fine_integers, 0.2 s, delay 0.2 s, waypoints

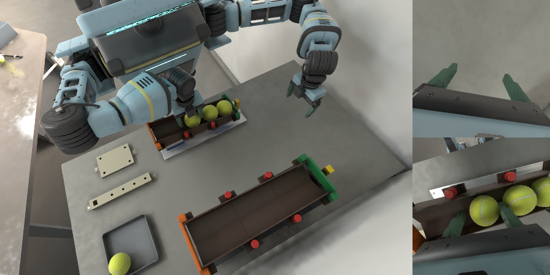R 328 6 116, 0 1 -100, 0 100 1, 74. L 470 405 111, -1 0 -100, 100 0 -1, 104. Base. Camera 764 -93 794, -44 15 -89, 45 89 -7
32756,634,11562,61,31384,183,7416,46993,40531,11077,-22165,-22175,34,10366,0,0,0

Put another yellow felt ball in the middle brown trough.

32752,618,11751,71,31403,200,7408,46977,40528,11069,-22121,-22168,74,10366,-42,-3,-1
